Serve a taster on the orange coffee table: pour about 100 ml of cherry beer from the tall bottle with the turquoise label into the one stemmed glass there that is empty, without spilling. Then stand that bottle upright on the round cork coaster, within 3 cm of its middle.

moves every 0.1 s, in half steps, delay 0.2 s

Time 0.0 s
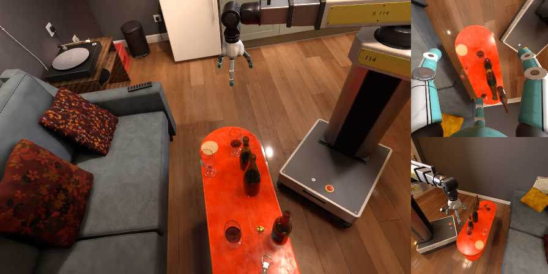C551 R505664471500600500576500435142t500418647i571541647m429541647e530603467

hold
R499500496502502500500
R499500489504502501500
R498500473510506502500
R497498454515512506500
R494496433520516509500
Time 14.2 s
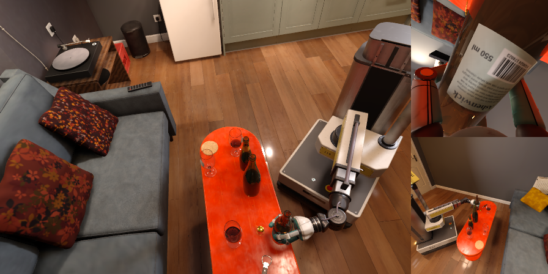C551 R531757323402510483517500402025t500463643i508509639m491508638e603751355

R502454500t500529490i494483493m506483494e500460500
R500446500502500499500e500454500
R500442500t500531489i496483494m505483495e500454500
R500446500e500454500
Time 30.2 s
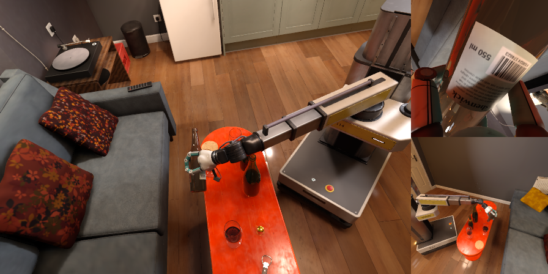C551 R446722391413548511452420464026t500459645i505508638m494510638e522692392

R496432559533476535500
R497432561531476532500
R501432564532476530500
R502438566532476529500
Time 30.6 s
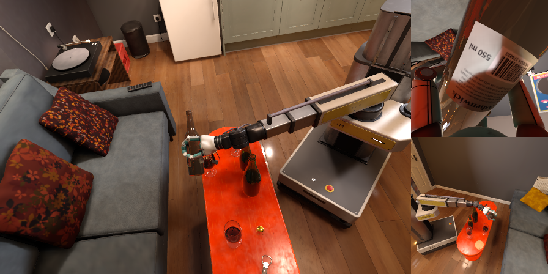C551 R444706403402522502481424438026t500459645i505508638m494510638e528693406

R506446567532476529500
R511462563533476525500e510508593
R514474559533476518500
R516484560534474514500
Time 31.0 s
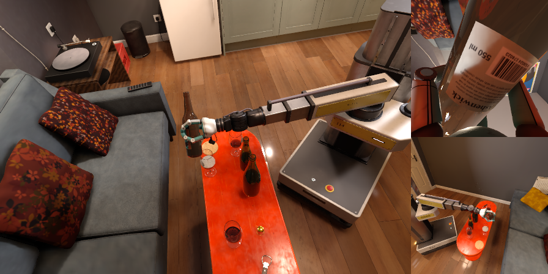C551 R445694417401502488509440421026t500459645i505508638m494510638e530692425

R519494564538470512500
R522508567541470510500
R524518568541470508500
R525524566538470505500
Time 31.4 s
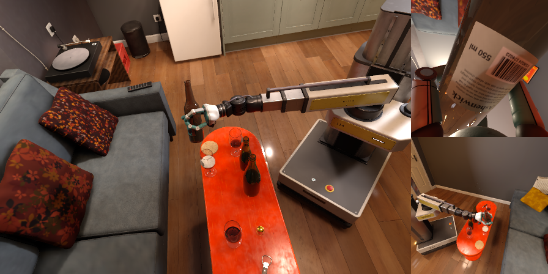C551 R449691429405497468531465412026t500459645i505508638m494510638e532692445

R525528564534472502500
R524526553529476501500
R520522542523482499500
R514516528516488500500
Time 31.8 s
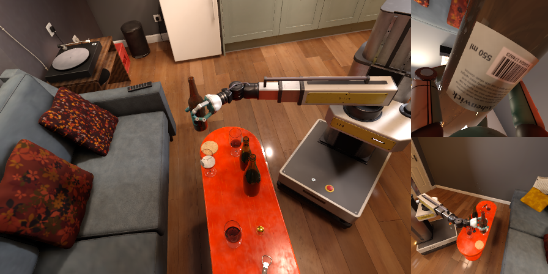C551 R454696442414504449550490414026t500459645i505509638m494510638e532693466

R508510516
R505506505504496499500
hold
R500502500502500499500
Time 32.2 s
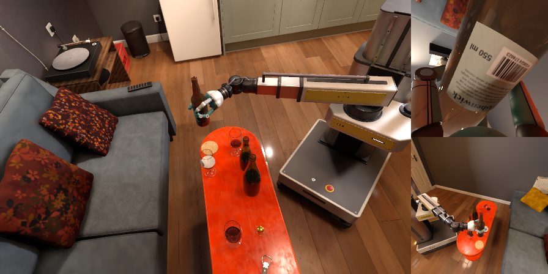C551 R457698447418509443557498418026t500459645i505509638m494510638e531693476

hold
hold
R502502500504500499500
hold
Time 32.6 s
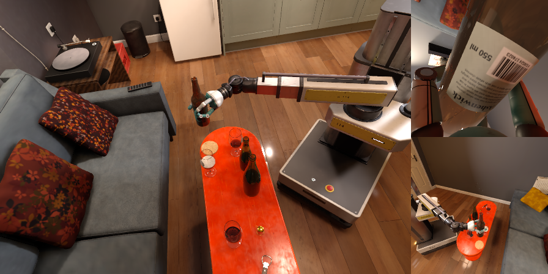C551 R457698447418509443557498418026t500459645i505509638m494510638e531693476

hold
hold
R500502500
hold
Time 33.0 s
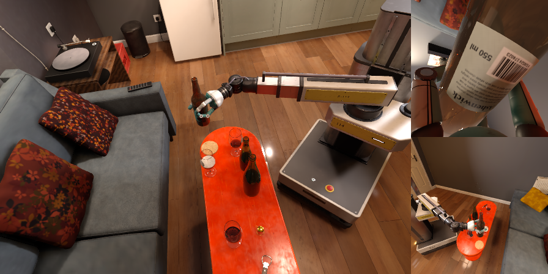C551 R457698447418510443557499418026t500459645i505509638m494510638e531692476

hold
hold
hold
hold
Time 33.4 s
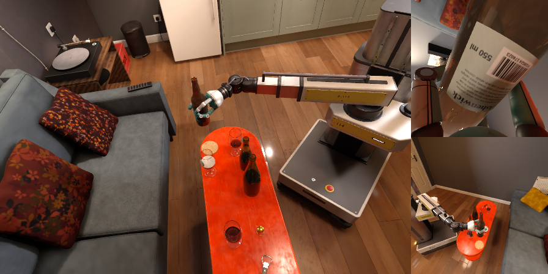C551 R457698447418510443557499418026t500459645i505509638m494510638e531692476

hold
hold
hold
hold
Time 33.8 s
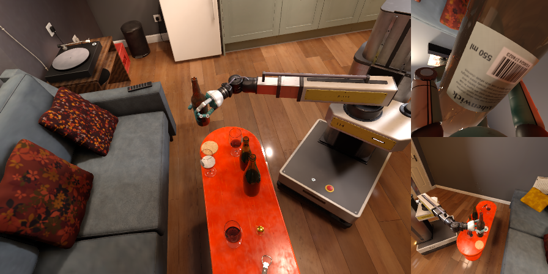C551 R457698447418510443557499418026t500459645i505509638m494510638e531692476

hold
hold
hold
R502510500e500514500
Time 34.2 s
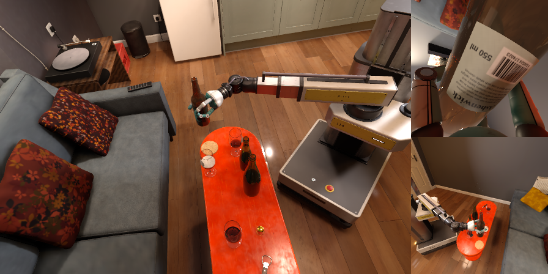C551 R457698447418510443557499418026t500459645i505509638m494510638e531692476

R502520500e500524500
R500530500e500532500
R500540500e500536500
R500550500e500542500
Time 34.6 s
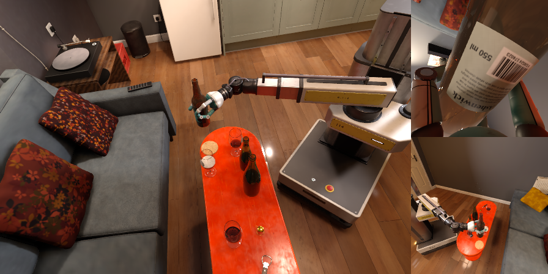C551 R457701447418510443557499418026t500459645i505509638m494510638e531694476

R502556500e500546500
R502554500e500546500
R500552500e500546500
R500552500e500546500
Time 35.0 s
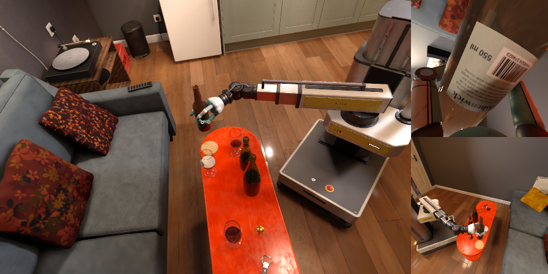C551 R457711447418510443557499418026t500459645i505509638m494510638e531703476

R500550500e500546500
R502550499e500546500
R502552500e500546500
R500552500e500546500
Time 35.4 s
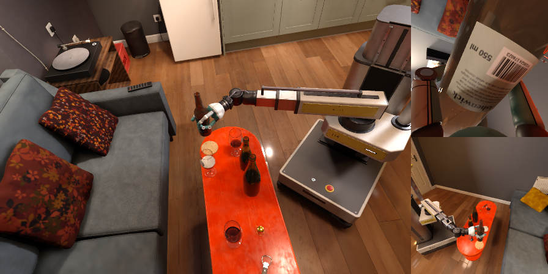C551 R457719447418510443557499418026t500459645i505509638m494510638e531713476

R500552500t500535487i483484485m518483486e500546500
R500550500e500546500
R502550500e500546500
R502552500e500546500
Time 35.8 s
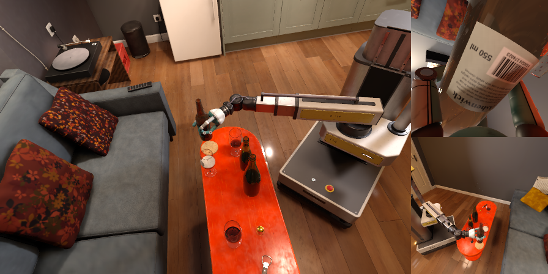C551 R457731447418511443557499418026t500460645i505509638m494510638e531723476

R502552500e500546500
R500552500e500546500
R500552500e500546500
R500550500e500546500
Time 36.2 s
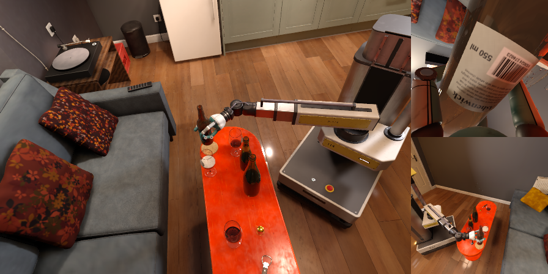C551 R457741447418511443557499418026t500460645i505509638m494510638e531733476

R500550500e500546500
R500546500e500546500
R502540500e502544500
R502530500e502534500
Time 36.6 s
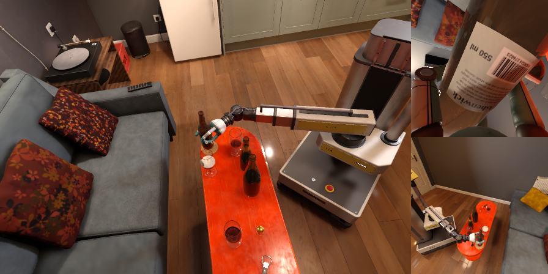C551 R457750447418510443557499418026t500460645i505509638m494510638e531743476

R500516500e500520500
R500506500e500510500
Re500506498
R500504498
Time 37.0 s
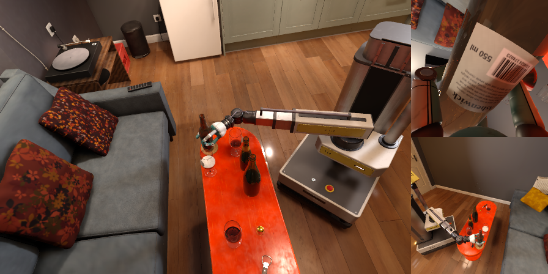C551 R457755448418509443557499418026t500460645i505509638m494510638e531749476

hold
hold
R500498500
hold
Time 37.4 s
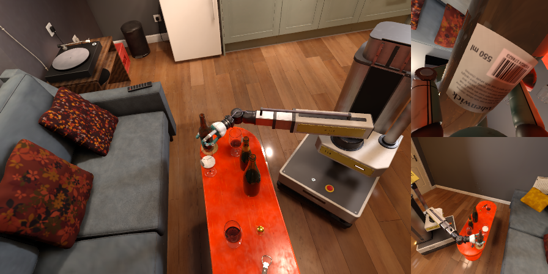C551 R457755448418510443557500418025t500460645i504509638m494510638e531749476

hold
hold
hold
R500504500500500500500t500528491i486488488m515487489
